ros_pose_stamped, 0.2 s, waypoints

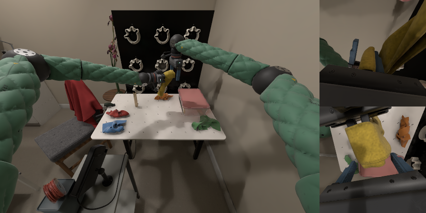R 944 -74 320, 0 -1 -100, 94 34 0, 95. L 935 -57 330, 35 -94 2, 94 35 -7, 4. Base. Head 2 36. Camera 155 4 636, 80 3 -60, 4 -100 0
right_pose: {position: {x: 0.9440, y: -0.0741, z: 0.3197}, orientation: {x: 0.574, y: 0.819, z: -0.003, w: 0.001}}
right_gripper: {position: 0.0948}
left_pose: {position: {x: 0.9346, y: -0.0568, z: 0.3299}, orientation: {x: 0.380, y: 0.587, z: -0.427, w: 0.573}}
left_gripper: {position: 0.0037}
base: {forward: 0.0000, left: 0.0000, turn_left: 0.000}
head: {pan: 0.035, tilt: 0.630}

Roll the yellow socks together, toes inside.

right_pose: {position: {x: 0.9441, y: -0.0743, z: 0.3198}, orientation: {x: 0.574, y: 0.819, z: -0.002, w: 0.001}}
left_pose: {position: {x: 0.9347, y: -0.0571, z: 0.3298}, orientation: {x: 0.381, y: 0.586, z: -0.427, w: 0.573}}
left_gripper: {position: 0.0000}
head: {pan: 0.034, tilt: 0.628}
